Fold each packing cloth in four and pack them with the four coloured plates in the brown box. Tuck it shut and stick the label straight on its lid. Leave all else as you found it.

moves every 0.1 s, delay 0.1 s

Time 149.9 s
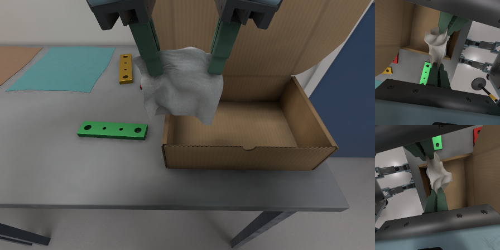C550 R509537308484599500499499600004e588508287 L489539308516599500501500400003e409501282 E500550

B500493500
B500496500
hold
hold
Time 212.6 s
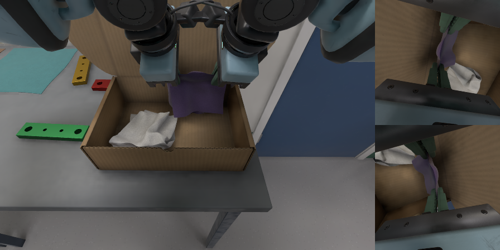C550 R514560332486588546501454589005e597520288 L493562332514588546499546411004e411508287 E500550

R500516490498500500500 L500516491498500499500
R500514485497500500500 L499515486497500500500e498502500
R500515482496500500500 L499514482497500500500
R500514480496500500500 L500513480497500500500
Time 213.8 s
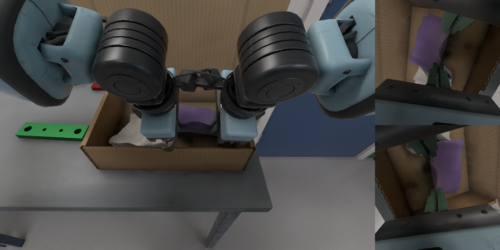C550 R514577312486594533501467594005e599526288 L493578312514594532499532405004e409513288 E500550

R500502496
hold
L500500500
hold
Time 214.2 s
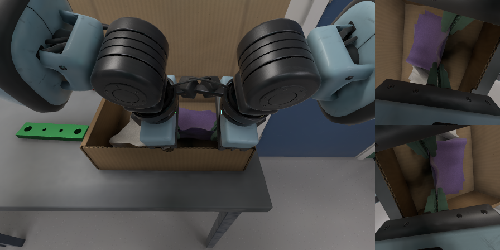C550 R514578309486594531501469595005e599526288 L493579310514594530499531405004e409513288 E500550

R500500500500500500524 L500500500500500500524
hold
hold
hold
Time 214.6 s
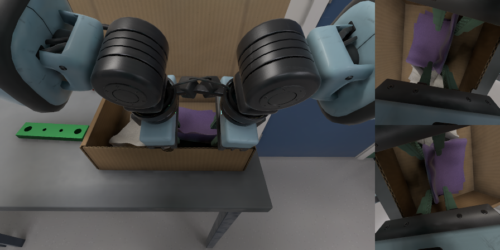C550 R514578309486594531501469595029e599526288 L493579310514594530499531405028e409513288 E500550

hold
hold
R500494494497500500500 L500494493497500500500
R500488489494500500500 L500487487494500500500
R500484489493500500500 L500482488493500500500
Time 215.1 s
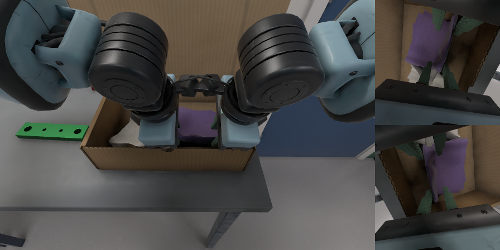C550 R514575307486595527501473596029e599525288 L493576307514595526499527404028e409512287 E500550

R500483491493500500500 L500481491493500500500
R499481493494500500500 L500479493493500500500
R499480494495500500500 L500478494494500500503
R500479496494500499500 L498479495494500501500
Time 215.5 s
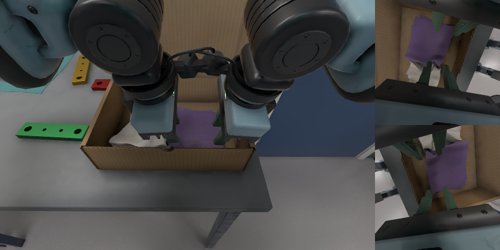C550 R514568304486597519501481598029e599522288 L493569304514597518499518402029e408510286 E500550

R501480497494500499506 L496480497494500502504e501490496
R503481499494500498500 L493482500494500503500
R505481501494500496506 L488483501495500504505
R506482503494501496500 L483484502495499504500
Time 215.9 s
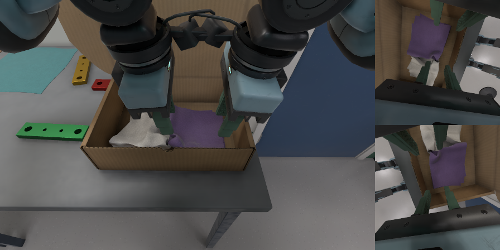C550 R515559303489599510500490600040e597519288 L491560303511599509499509400040e408507285 E500550

R507483504495501496500 L481485504495499503500
R509489502496500497500e501492497 L483491504496500502500
R510495500498500498505 L483497504499500502506
R515497499 L476501504500500502500
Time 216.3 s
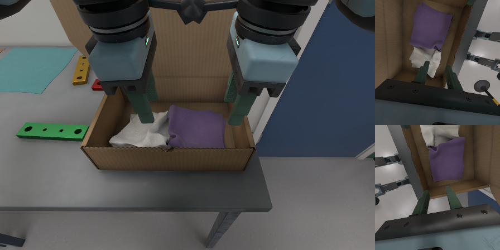C550 R518553304494600503500497600045e596515287 L483555305507600503499503400045e405506283 E500550

R521497497499500498504 L467501506499500502505e478504490
R524497497499500497500 L462500508499500502500e474504487
R525496498499500497505 L460500508499500502505e475506487
R525497498498500497500 L460500508499500503500e476507487
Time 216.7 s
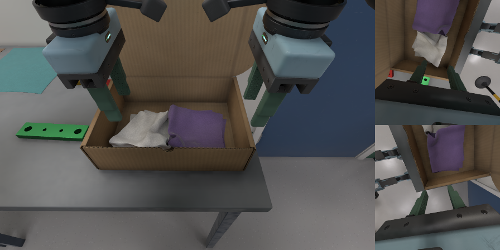C550 R527552303497600502501498600054e602515284 L468555307504600502499502400056e396507279 E500550

R526498497498500497500 L461500508499500503504e478507487
R525499497 L462500509499500502500e480507487
R525500498 L463501509499500502500e481507487
R525500498 L463504508e482508487
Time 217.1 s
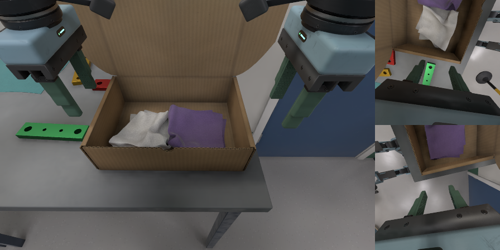C550 R539551302500600500501500600055e609516280 L451555311501600500499500400060e385511273 E500550

R526500498 L464508508500500501504
R525500498 L464513508
R524500499 L465517509
R524500499 L467519509
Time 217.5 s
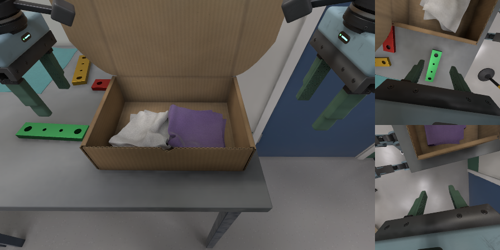C550 R551551301500600500500500600055e619519272 L434561315500600500499500400064e375517265 E500550

R523500499 L469520508
R517500499 L477516506e490507490
R510500499 L486511503500500500503
R505500500 L494504501
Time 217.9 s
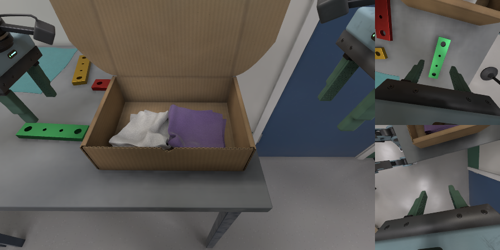C550 R558551301500600500501500600055e624521268 L424567317500600500499500400064e371521262 E500550

hold
L500500501
hold
L500500500
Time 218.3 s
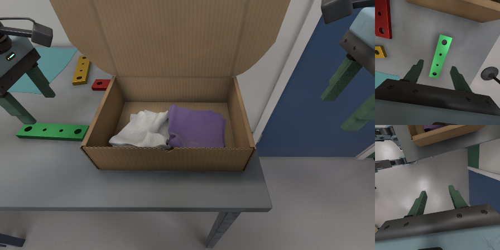C550 R559551301500600500501500600055e625521267 L423568318500600500499500400067e370522261 E500550

hold
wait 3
L497511498500501500497
L495523495500502500495
L495528495500502500500
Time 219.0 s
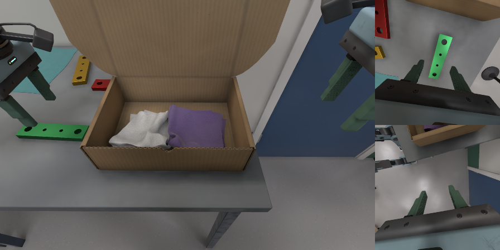C550 R559551301500600500501500600055e624521267 L422571317500600500498500400062e369523261 E500550

L497528498500502500500
L499528499
L499526500
L500516500
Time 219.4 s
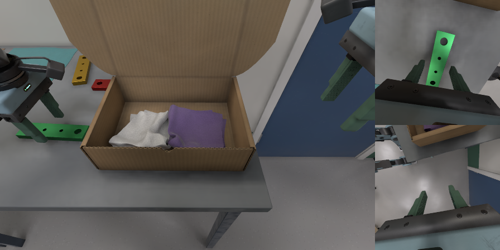C550 R559551301500600500501500600055e624521267 L421583316500600500495500400062e368528259 E500550

hold
L500500500
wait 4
L500499501
hold
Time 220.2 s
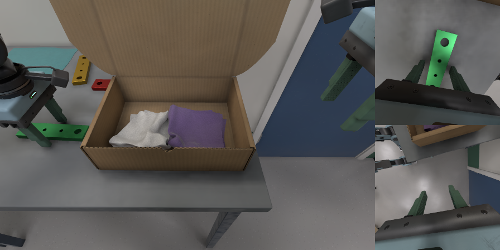C550 R559551301500600500501500600055e625521267 L421586316500600500495500400062e367530259 E500550

hold
hold
L500500499500500500460
L500500500500500500460
L500500500500500500460
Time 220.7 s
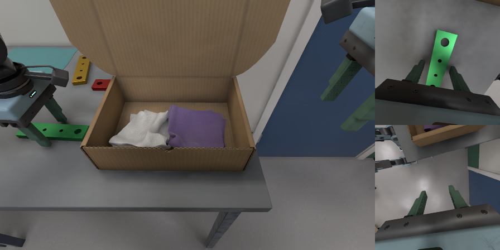C550 R559551301500600500501500600055e625521267 L421586316500600500496500400048e367530259 E500550

L500500500500500500460
L500500500500500500490
L500500500500500500490
L500500500500500500490
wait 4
L500493500e501495500
L500485500e501491499
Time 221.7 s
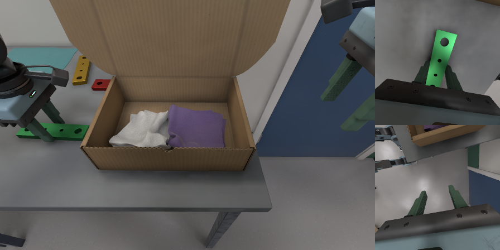C550 R559551301500600500501500600055e625521267 L421586316500600500495500400038e367530259 E500550

L502472500e502489500
L504462499e504485501
Re499496499 L511455498500499500500
L518454497
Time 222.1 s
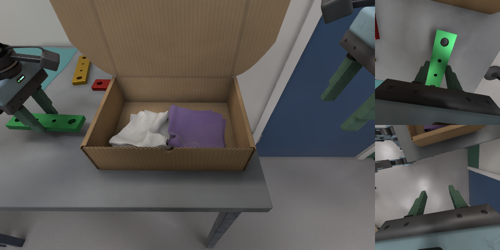C550 R559551300500600500501500600055e625520267 L422572316500600500496500400038e369522260 E500550

L526462497500499500500
L531475496500499500500
L537485497500499500500
L540492497
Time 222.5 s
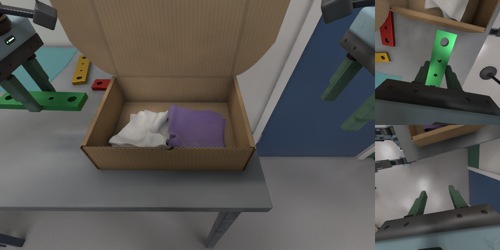C550 R559551301500600500501500600055e625520267 L432559315500600500497500400038e374517264 E500550

L545496497500499500500e526488521
L548497497e530486521
L550497497e533486521
L550499498e535489521
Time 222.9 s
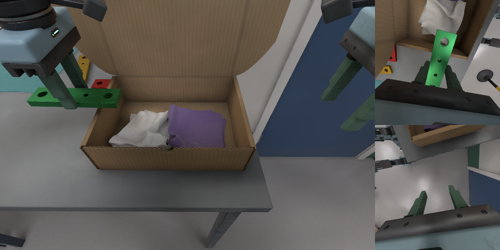C550 R559551300500600500501500600055e625520267 L454556313500600500499500400038e389510276 E500550

L551501498e538492521
L551504498500499500500e540495520
L548508498e540497518
L541514499e533500514
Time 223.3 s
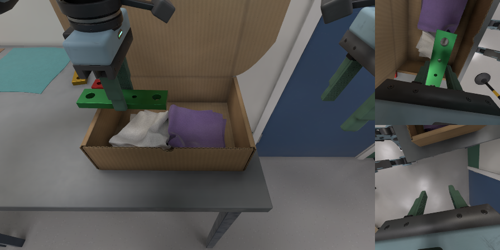C550 R559551300500600500501500600055e625520267 L474557312499600500499500400038e402508283 E500550

L525523498
L510530497
L502528498
L500521499
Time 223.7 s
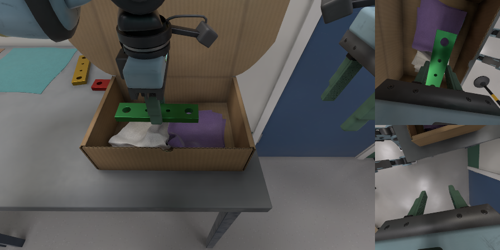C550 R559551301500600500501500600055e624520267 L486567311499600500499500400038e412510288 E500550

L500510500
L500503500
hold
hold
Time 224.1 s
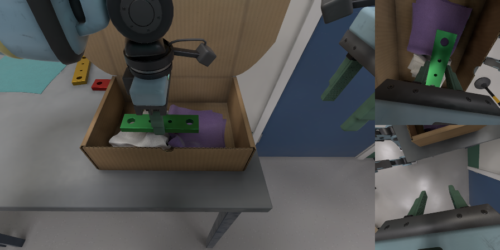C550 R559551301500600500501500600055e625520267 L486573311500600500499500400038e412514289 E500550

L499501499
L500504499
L500508499
L500511499e500503501
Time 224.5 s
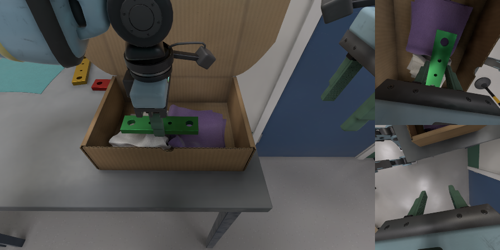C550 R559551301500600500501500600055e625520267 L486575311500600500499500400038e411515289 E500550

L500513497e499504501
L500513496e499504501
L500512494e498505501
L500510494e498505501
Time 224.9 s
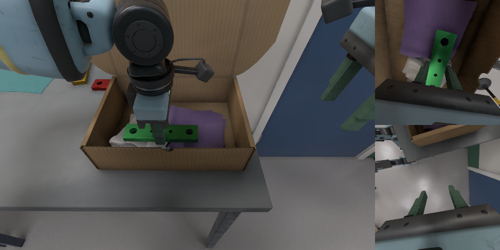C550 R559551301500600500501500600055e625520267 L486580310500600500499500400038e411516290 E500550

L500508494e498502500
L499505496
L500504498
R500500500 L500503499
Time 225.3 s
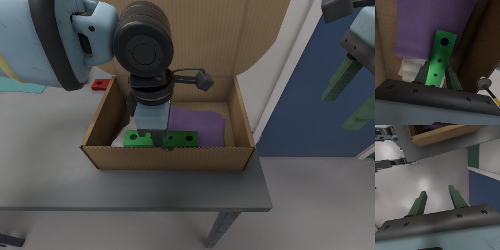C550 R559551300500600500501500600055e625520267 L486582308499600500499500400038e411517290 E500550

hold
hold
L500502500500500499511
L500503500
hold
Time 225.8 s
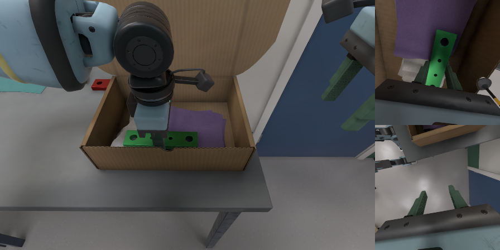C550 R559551300500600500501500600055e625520267 L486582307499600500499500400049e411517290 E500550

hold
hold
hold
L500493500
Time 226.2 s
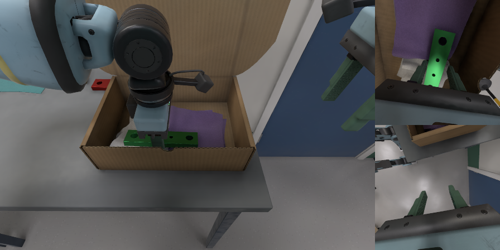C550 R559551300500600500501500600055e625520267 L486583307500600500499500400049e411517290 E500550

L500484500
L500470501500499500500
L498459502500497500505e498479492
L489453502500491500500e492476488
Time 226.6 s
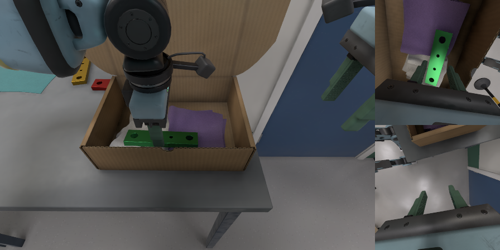C550 R559551300500600500501500600055e625520267 L486573308500600500501500400050e410514289 E500550

L480454502500486500500e485478485
L474468503500484499500e478487485
L470485503500483498503e474495485
L465495504501482498500
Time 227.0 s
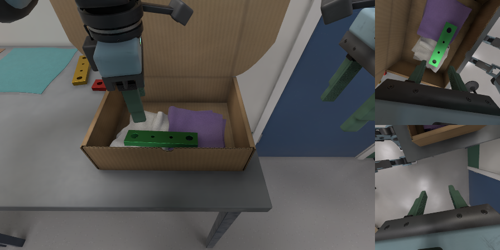C550 R559551301500600500501500600055e625520267 L476557309501600501521500402057e404506283 E500550

L460496505501482498500
L457497505501483498500
L455498505501483498500e465507477
L455499506501483498500e467506475
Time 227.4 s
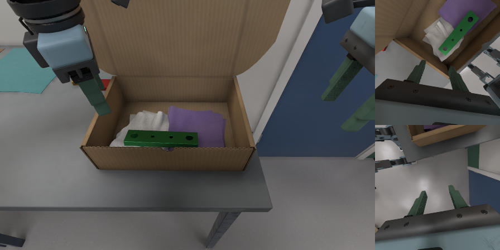C550 R559551300500600500501500600055e625520267 L459556311504600503546501411057e390508275 E500550

L456498507502482498504e470511477
L459499509501482498500
L462500510501483498500
L468500512502483498500
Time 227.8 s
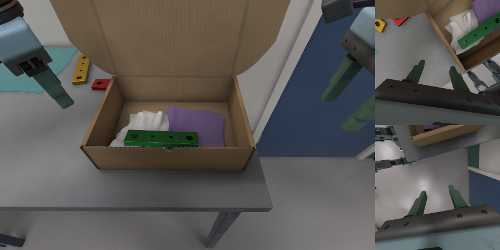C550 R559551300500600500501500600055e625520267 L438555315507600507570500429061e375513263 E500550

L472500514502482499500
L474501516502482499500
L474502518502482499500
L475503519502482499500
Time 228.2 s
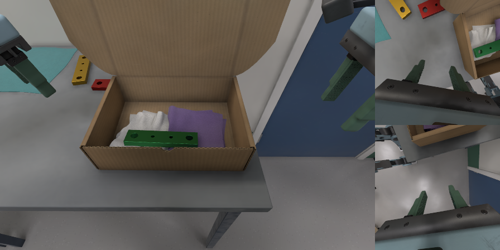C550 R559551300500600500501500600055e625520267 L427555321506599511585500448061e371515260 E500550

L476504520502483500500e498500497
L477505522503483500500
L478504525503482499500
L480506526502482499500
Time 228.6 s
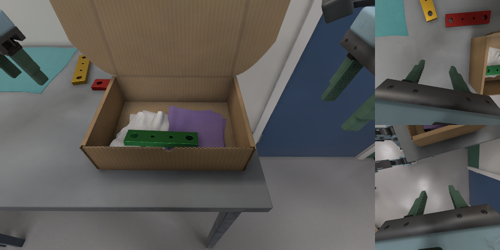C550 R559551300500600500501500600055e625520267 L417557330504599516596501472061e370516259 E500550

L482507527503483499500
L485507529503483500500
L488507531502483500500
L493508533502486500500e516497518
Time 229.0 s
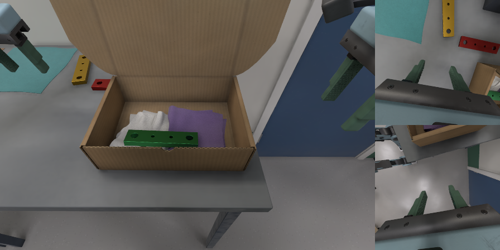C550 R559551300500600500501500600055e625520267 L409560344500598519600500502061e374518265 E500550

L496510537502489500500
L501513541502491500500
L505516544501493500500
L509517546501494500500
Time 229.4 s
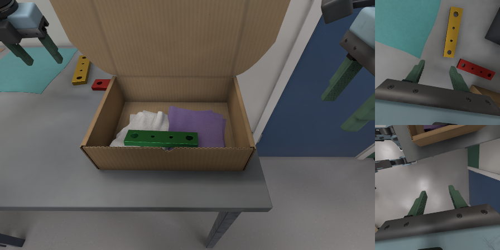C550 R559551300500600500501500600055e625520267 L408565359497598521599500515061e382518273 E500550

L511517545501495500500
L510513535501496501500
L508509523
L504504512501499500500
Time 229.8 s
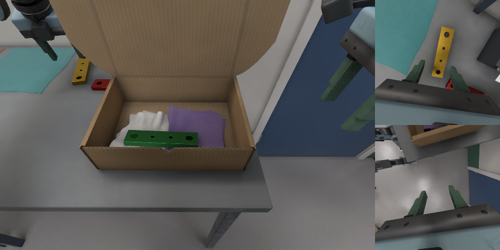C550 R559551300500600500501500600055e625520267 L412572375495598521598500522061e399523287 E500550

hold
L500499501501500500500
hold
L500501500
